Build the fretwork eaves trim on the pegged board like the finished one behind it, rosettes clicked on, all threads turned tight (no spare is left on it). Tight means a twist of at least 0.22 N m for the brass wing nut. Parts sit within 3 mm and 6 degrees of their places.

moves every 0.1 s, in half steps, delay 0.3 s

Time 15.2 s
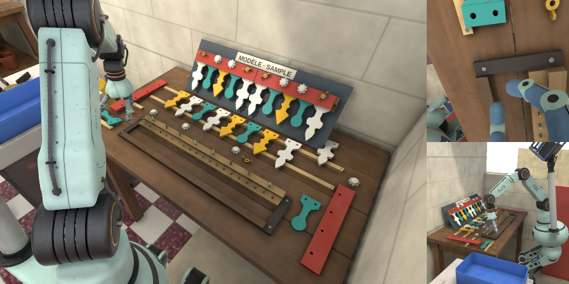C546 R413650429495599490597507524073t500405640i517510649m483509648e432542365

R537498474503464503500
R537498474503464503500
R537500472503464503500
R535504473503466503500
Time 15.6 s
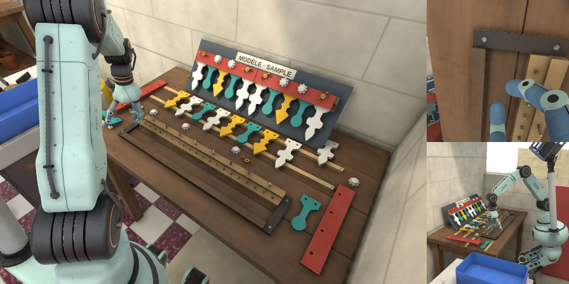C546 R422650423496600492586508550073t500405640i517510649m483509648e436538360

R537518474503466503500
R534532477503468503500
R521538484500480503500
R508536494500492500500
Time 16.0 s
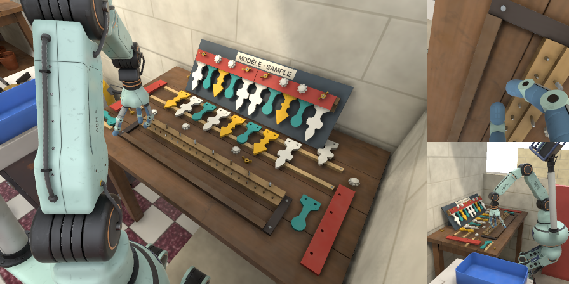C546 R431651417495600493568508573073t500405640i517510649m483509648e441534355

R503522497
hold
R500500500500500500500
hold
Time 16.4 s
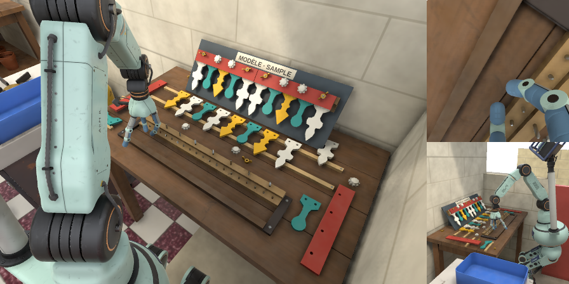C546 R434658415495600493560508580073t500405640i517510649m483509648e442536357

Ri503502498m496502499
Ri506503498m495503498
Rm494504499
hold
Ri502501500
